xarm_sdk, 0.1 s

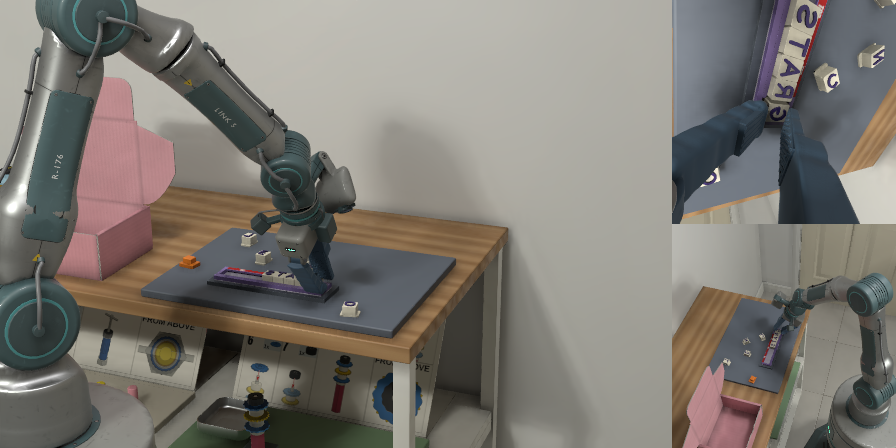R 416 -329 49, 44 -11 -89, 87 -20 46, 19. Base. Camera -1210 -671 739, 92 18 -34, 18 -98 -2
arm.set_servo_cartesian([416.0, -329.3, 48.5, 152.8, 0.2, 76.7])
arm.set_gripper_position(176)
base.move(0.0, 0.0, 0.0)

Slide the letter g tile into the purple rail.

arm.set_servo_cartesian([418.3, -317.3, 47.2, 152.9, 0.1, 76.8])
arm.set_gripper_position(157)
base.move(0.2, 0.1, 0.0)
